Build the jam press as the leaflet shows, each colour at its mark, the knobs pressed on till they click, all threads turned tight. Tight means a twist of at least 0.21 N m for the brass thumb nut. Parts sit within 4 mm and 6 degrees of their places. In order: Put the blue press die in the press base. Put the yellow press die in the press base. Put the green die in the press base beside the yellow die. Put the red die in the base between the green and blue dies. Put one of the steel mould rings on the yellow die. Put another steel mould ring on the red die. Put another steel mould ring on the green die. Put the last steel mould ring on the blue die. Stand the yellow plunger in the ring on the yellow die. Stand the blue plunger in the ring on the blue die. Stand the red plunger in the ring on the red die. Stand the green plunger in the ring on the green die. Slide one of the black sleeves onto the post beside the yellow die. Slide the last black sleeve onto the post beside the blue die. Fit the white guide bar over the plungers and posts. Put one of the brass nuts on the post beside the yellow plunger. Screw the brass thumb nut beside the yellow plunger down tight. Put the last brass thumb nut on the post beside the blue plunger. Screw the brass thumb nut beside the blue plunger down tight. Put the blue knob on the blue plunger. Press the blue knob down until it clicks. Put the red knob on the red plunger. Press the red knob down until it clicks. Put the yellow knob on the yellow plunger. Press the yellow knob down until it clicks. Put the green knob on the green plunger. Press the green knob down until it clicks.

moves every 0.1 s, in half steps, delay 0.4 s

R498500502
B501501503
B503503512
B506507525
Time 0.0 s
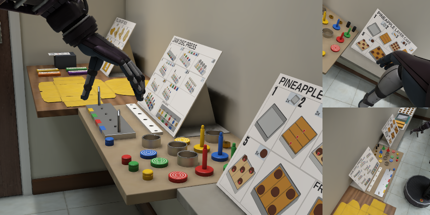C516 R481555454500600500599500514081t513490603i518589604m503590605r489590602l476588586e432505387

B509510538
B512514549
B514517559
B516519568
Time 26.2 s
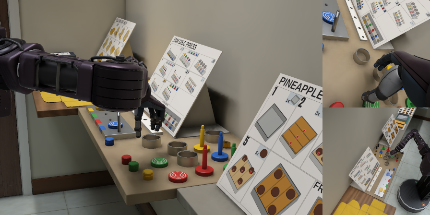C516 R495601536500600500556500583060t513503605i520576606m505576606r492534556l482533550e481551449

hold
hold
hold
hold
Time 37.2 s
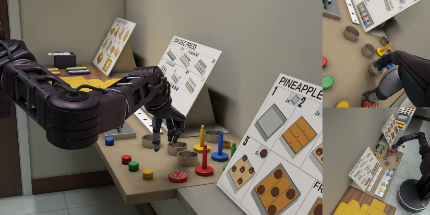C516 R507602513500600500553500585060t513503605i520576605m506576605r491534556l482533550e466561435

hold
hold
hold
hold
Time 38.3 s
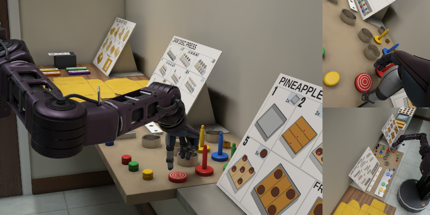C516 R514608504500600500551500586060t513503605i520576605m506576605r491534556l482533550e461564432

R498522502
R498534502
R498540502
R498536500
R498528500
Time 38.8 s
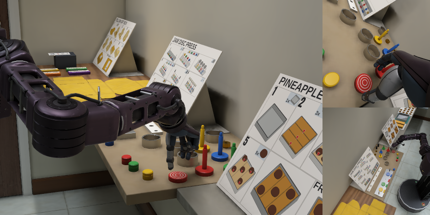C516 R514608504500600500551499586060t513503605i520576605m506576605r491534556l482533550e461564432

R500516502
hold
hold
R498498502
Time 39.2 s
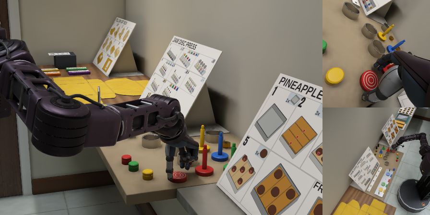C516 R514615504500600500551500586060t513503605i520576605m506576605r491534556l482533550e461563432

hold
Rt500504500i500495500m500495500
hold
R500498500t500504500i500495500m500495500
Rt500504500i500495500m500495500
Rt500504500i500495500m500495500
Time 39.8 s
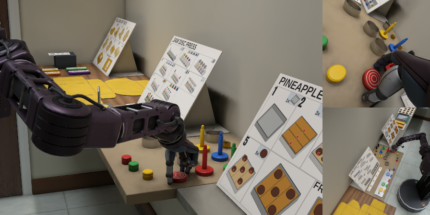C516 R514617504500600500551500586060t513503605i520576605m506576605r491534556l482533550e462563432

Rt500504500i500495500m500495500
Rt500504500i500495500m500494500
Rt500499500i500495500m500497500
Rt500504500i500498500m500498499
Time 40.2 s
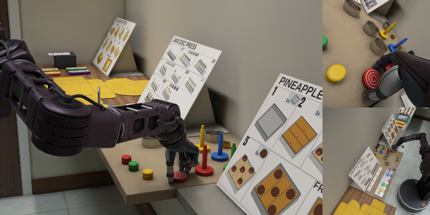C516 R514617504500600500551500586049t513507605i520569605m506569606r491534556l482533550e461563432

Rt501514498i499496499m500495498r500500498l500500499
Rt502524496i499492498m499491497l501500498
Rt502524495i499490498m499490497r500500497
R498490504t501524495i499488498m500487497l501500498
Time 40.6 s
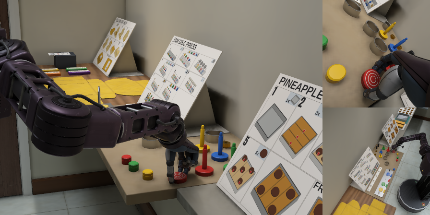C516 R514617504500600500551500586043t513508605i520564606m506564606r491534556l482533550e461563432

R498476504r500500498l501500498e498504500
R500460514r500500498e506498504
R504448532498502500500r500500498l500500498e522494514
R505448560498504500500
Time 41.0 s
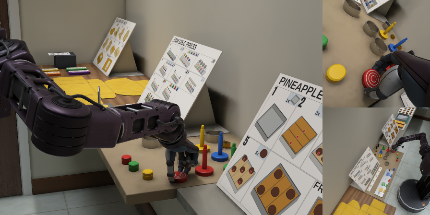C516 R514617504500600500551500586040t513512604i520564605m505565605r491534553l482533548e461563432

R509458588500504500500r500500498l500500498
R511472608500504500500
R513484618500504500500
R509492618500506500500t502524495r500501498l500501499
